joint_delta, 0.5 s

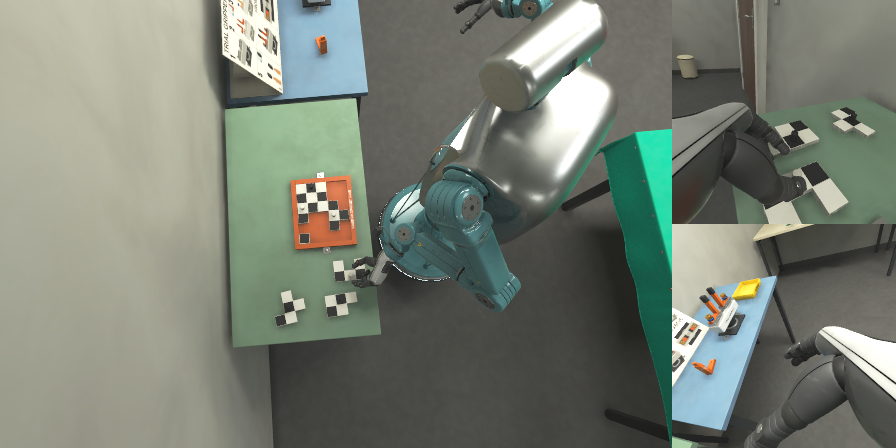R joints -28 18 44 143 50 -76 73, 319 -371 247, 51 63 -59, 54 -77 -35, 96, tips 15 -12 123, 21 106 124, 4 106 125. L joints -48 9 -1 122 -53 -77 165, 143 435 55, 59 41 -70, 57 -82 0, 20, tips 15 -22 124, 15 -72 126, 6 -44 74. Torso joints 409. Base. Camera 97 578 1399, 14 -17 -98, -82 -58 -1

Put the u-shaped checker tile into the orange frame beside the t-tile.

L510495501476497506508499t500500500i500500499m500500500 B500500500
